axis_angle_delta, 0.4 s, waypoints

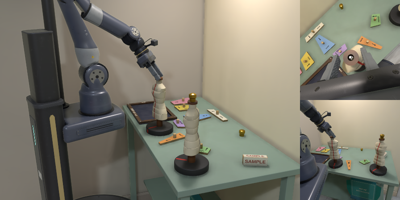R 329 -122 273, 39 -42 -82, -73 -68 0, 50. Base. Camera -508 -1314 638, 52 79 -31, 83 -56 -2

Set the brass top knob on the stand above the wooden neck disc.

position: 9.1 -9.6 -1.9; rotation: -0.64 -0.47 0.61 8.3
base: 0.0 0.0 0.0
